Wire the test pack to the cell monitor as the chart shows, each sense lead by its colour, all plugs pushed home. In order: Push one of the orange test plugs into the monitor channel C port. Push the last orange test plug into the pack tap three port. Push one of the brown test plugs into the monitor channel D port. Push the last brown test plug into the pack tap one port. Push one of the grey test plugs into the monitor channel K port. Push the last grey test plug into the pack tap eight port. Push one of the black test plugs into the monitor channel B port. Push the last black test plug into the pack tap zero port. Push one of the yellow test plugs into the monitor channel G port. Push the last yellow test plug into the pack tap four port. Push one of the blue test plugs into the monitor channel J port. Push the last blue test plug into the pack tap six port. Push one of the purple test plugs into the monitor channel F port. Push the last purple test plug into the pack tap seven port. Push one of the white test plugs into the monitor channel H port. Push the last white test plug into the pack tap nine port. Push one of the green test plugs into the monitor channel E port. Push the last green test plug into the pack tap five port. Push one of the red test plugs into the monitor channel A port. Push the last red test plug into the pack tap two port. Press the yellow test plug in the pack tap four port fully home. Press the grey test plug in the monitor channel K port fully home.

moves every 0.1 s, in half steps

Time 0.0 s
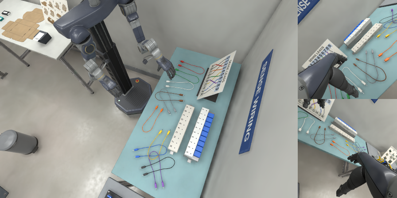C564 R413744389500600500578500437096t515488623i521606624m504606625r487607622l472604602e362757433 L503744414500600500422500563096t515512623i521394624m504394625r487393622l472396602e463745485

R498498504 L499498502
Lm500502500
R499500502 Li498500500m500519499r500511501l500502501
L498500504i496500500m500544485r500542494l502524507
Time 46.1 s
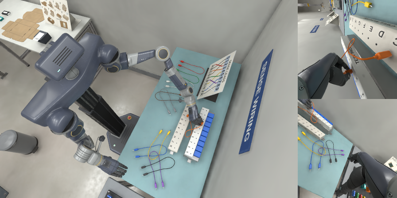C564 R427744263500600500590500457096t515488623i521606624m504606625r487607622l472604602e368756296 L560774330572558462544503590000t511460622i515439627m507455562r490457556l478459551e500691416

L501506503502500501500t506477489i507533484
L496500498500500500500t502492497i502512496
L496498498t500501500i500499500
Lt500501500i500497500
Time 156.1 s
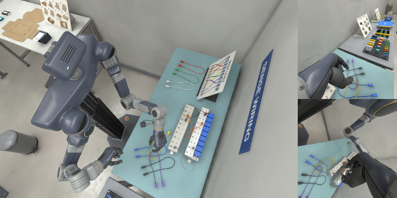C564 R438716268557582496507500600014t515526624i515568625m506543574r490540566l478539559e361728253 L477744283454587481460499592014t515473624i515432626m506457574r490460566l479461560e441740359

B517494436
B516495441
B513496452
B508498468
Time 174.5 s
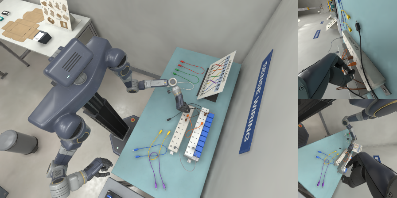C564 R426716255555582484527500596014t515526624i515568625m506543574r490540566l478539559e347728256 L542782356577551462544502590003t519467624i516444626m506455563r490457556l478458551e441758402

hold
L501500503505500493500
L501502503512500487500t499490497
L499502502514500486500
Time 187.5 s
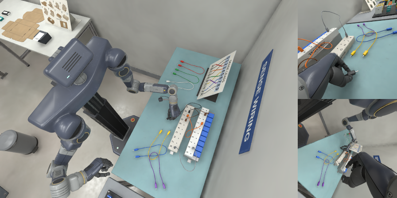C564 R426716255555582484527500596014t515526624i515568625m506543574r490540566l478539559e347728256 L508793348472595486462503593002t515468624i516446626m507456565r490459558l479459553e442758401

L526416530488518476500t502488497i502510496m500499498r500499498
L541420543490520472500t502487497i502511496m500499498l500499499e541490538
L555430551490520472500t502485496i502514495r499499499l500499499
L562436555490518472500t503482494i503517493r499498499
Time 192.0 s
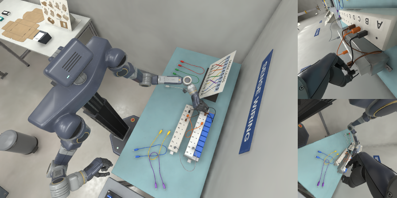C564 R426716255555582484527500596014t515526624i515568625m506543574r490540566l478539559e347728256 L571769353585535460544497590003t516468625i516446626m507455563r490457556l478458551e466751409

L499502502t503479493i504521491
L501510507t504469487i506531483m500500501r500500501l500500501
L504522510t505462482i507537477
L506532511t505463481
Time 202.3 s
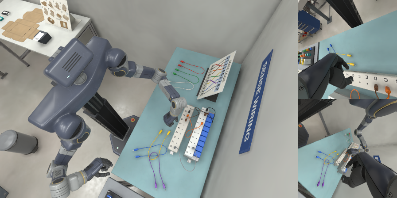C564 R426716255555582484527500596014t515526624i515568625m506543574r490540566l478539559e347728256 L511768331537592489593464513014t515473624i516433625m506456574r490460566l479461559e492734404

L441530465526524506500e538464455
L443528466526524506500e528472442
L444530468526522506500e527470435
L446530469526522506500e518472430
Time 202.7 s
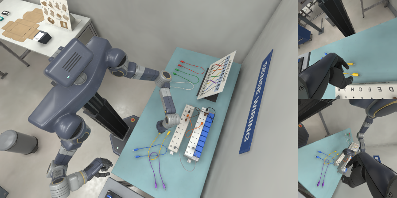C564 R426716255555582484527500596014t515526624i515568625m506543574r490540566l478539559e347728256 L499775324532595503594468489014t515473624i516433625m506456574r490460566l479461559e499726392

L449530471526524506500e510474422
L452528474526524506500e507472421
L458528476526522506500
L462528478526522506500
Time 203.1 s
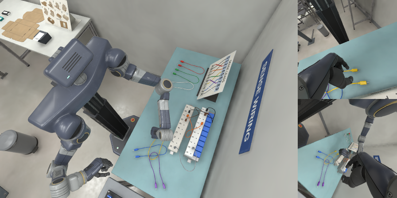C564 R426716255555582484527500596014t515526624i515568625m506543574r490540566l478539559e347728256 L489781318530594517591477467014t515473624i516433625m506456574r490460566l479461559e500721375

L465526481526524506500
L471526486526524506500e472486421
L477526488526522506500e469480422
L483524493524522505500e461488426
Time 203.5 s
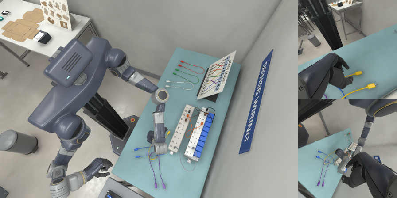C564 R426716255555582484527500596014t515526624i515568625m506543574r490540566l478539559e347728256 L483787315530591530585489448014t515473624i516433625m506456574r490460566l479461559e493718357

L489522495524522505500
L493518501520518504500
L497510503514514503500
L498504504
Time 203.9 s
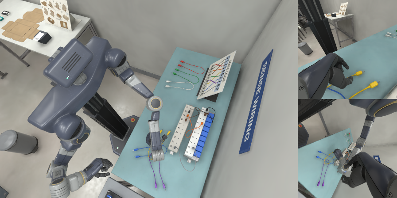C564 R426716255555582484527500596014t515526624i515568625m506543574r490540566l478539559e347728256 L482790315531587538578500437014t515473624i516433625m506456574r490460566l479461559e484718345

L498500504502502501500
hold
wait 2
L499500502
L505500509
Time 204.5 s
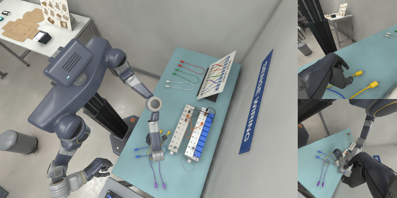C564 R426716255555582484527500596014t515526624i515568625m506543574r490540566l478539559e347728256 L482790315531587539578500437014t515473624i516433625m506456574r490460566l479461559e483718345

L514502519
L522508526
L525516530
L522524526501498498500
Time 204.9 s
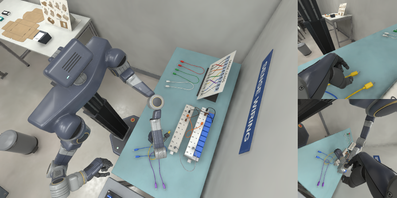C564 R426716255555582484527500596014t515526624i515568625m506543574r490540566l478539559e347728256 L486792319531587538578500437014t515473624i516433625m506456574r490460566l479461559e486719348

L512534518
L504534510
L500524504
L499512502
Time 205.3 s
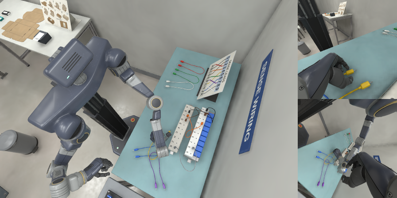C564 R426716255555582484527500596014t515526624i515568625m506543574r490540566l478539559e347728256 L489799322531586539578500438014t515473624i516433625m506456574r490460566l479461559e484721348

hold
hold
Lt499496500i499503500
Lt499495500i499504500
L498502504i500504500
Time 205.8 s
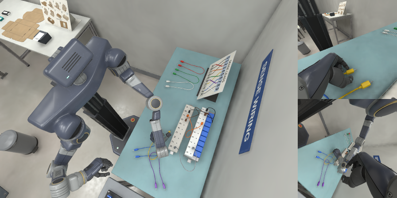C564 R426716255555582484527500596014t515526624i515568625m506543574r490540566l478539559e347728256 L488799321532586539578500437011t516471624i515434626m506457574r490460566l479461559e484721348

Lt499496500i500505500
Lt499496500i500505500
Li500506500
Lt500496500i501506500
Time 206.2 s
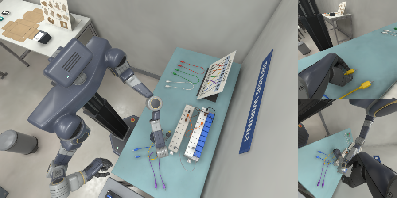C564 R426716255555582484527500596014t515526624i515568625m506543574r490540566l478539559e347728256 L488799321532586539578500438004t515466624i515438626m506457574r490460566l479461559e484721347

Lt500496500i501507500
Lt499499500i500503499
Lt500491497i501511496m500500499r500500499l500500499
Lt501483493i503518492m500500497r500500497l500500497
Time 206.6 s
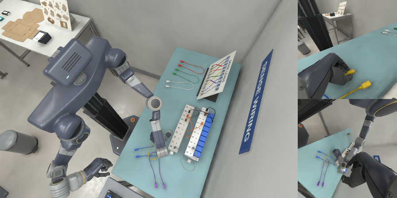C564 R426716255555582484527500596014t515526624i515568625m506543574r490540566l478539559e347728256 L488799321532586539578500438002t516465625i516441626m506456574r490460566l479461559e484721347

Lt501477491i504523490
Lm500500497r500500497l501500497
Lm500500497r500500497
Lt502478491m500500497r500500497l501499498
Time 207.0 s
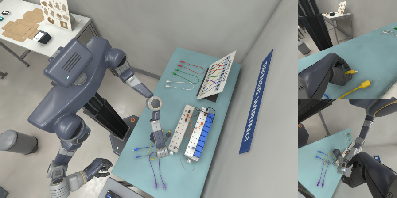C564 R426716255555582484527500596014t515526624i515568625m506543574r490540566l478539559e347728256 L489799321532586539578500438000t516464624i520443626m506456570r490460562l479460555e484721348

Lm500500497r500500497l500500498
hold
L498498504t503479492m500500497r500499497l500500498
L498476504499500502500
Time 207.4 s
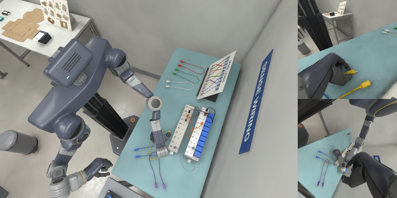C564 R426716255555582484527500596014t515526624i515568625m506543574r490540566l478539559e347728256 L489799321532586539578500437000t516464624i520443626m506456567r490460560l479460553e484721348

L498450504497498501500t503482493i499519492m500500497r500499498l500499498
L498422495494496504500t504488496i498513495m500499498r500499498
L495402487489494506500t505489497i499511496m500499498l500499499e551442519
L493396480487492505500m500499499r500499499l500499499e549418507
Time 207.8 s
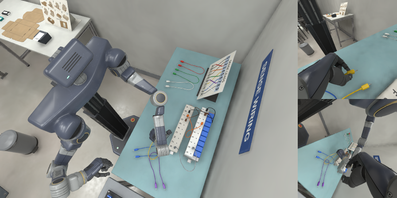C564 R426716255555582484527500596014t515526624i515568625m506543574r490540566l478539559e347728256 L488784319528589535580499439001t517465624i516442626m506455563r490459556l478459551e493714353

L491398475488490508500t502486495i502513495r500498499e537412500
L489398469487490510500t501483494i502515494e526412495
L490398468486490507500t501481493i503517493e519408497
L490400468486490507500t501480492i503520492e509404493
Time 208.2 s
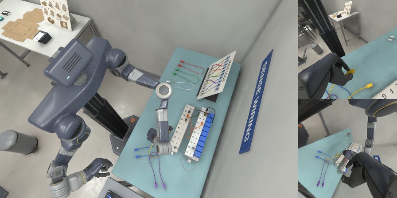C564 R426716255555582484527500596014t515526624i515568625m506543574r490540566l478539559e347728256 L486762312521594528584497445001t518464624i516442625m506455563r490457556l478458550e500694353

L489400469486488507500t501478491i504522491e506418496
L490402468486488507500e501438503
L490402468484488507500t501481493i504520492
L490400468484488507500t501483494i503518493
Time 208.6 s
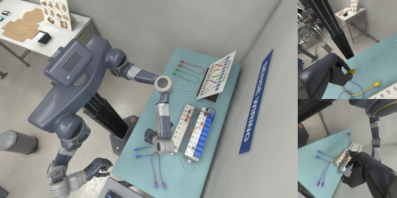C564 R426716255555582484527500596014t515526624i515568625m506543574r490540566l478539559e347728256 L483743305515597520588496452000t517464624i517442626m506455563r490457556l478458550e501679353

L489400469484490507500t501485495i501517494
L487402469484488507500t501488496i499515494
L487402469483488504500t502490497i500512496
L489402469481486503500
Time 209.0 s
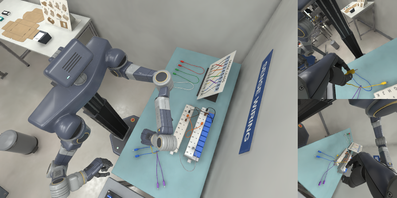C564 R426716255555582484527500596014t515526624i515568625m506543574r490540566l478539559e347728256 L480719296509599508592495462001t517465624i516442626m506455563r490457556l478458550e500669354

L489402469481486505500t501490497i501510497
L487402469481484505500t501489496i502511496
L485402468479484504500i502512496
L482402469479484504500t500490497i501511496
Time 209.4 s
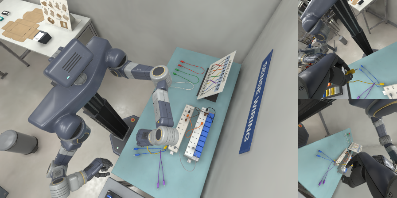C564 R426716255555582484527500596014t515526624i515568625m506543574r490540566l478539559e347728256 L478700289506600496596493472001t517465624i516442626m506455563r490457556l478458550e497660354

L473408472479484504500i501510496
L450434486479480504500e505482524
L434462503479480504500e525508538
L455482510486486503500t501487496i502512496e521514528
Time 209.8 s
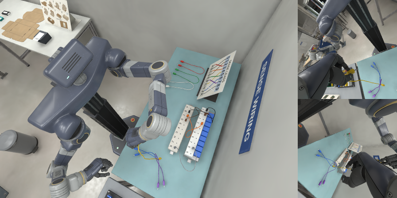C564 R425716255555582484527500596014t515526624i515568625m506543574r490540566l478539559e347728256 L468682283504598479599493488002t517465624i516442625m506455563r490457556l478458550e498656358

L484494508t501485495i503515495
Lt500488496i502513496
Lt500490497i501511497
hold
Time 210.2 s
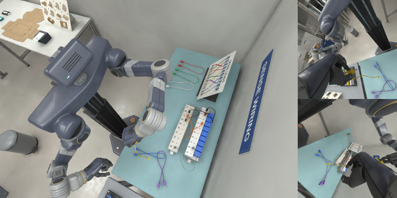C564 R426716255555582484527500596014t515526624i515568625m506543574r490540566l478539559e347728256 L466681284504597477599494491001t516465624i516442626m506455563r490457556l478458550e499657359

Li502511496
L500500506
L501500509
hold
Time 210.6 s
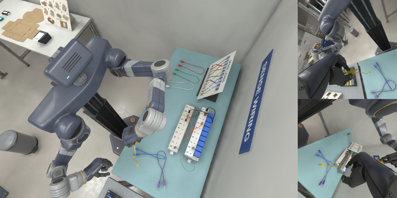C564 R426716255555582484527500596014t515526624i515568625m506543574r490540566l478539559e347728256 L466682284504597477599494491001t516465624i516442626m506455563r490457556l478458550e499657360

hold
hold
hold
hold
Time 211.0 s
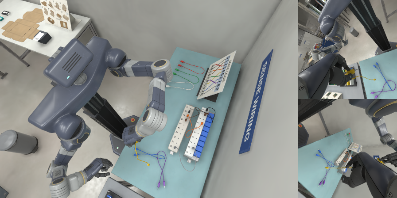C564 R426716255555582484527500596014t515526624i515568625m506543574r490540566l478539559e347728256 L466682284504597477599494491001t516465624i516442626m506455563r490457556l478458550e499657360

hold
hold
hold
hold
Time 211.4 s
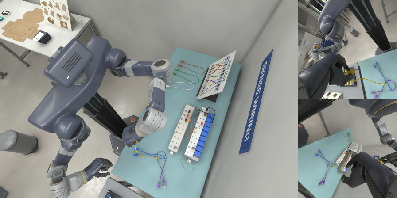C564 R426716255555582484527500596014t515526624i515568625m506543574r490540566l478539559e347728256 L466682284504597477599494491001t516465624i516442626m506455563r490457556l478458550e499657360

hold
hold
hold
hold
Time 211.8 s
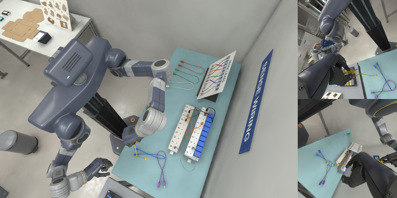C564 R426716255555582484527500596014t515526624i515568625m506543574r490540566l478539559e347728256 L466682284504597477599494491001t516465624i516442626m506455563r490457556l478458550e499657360

hold
hold
hold
hold
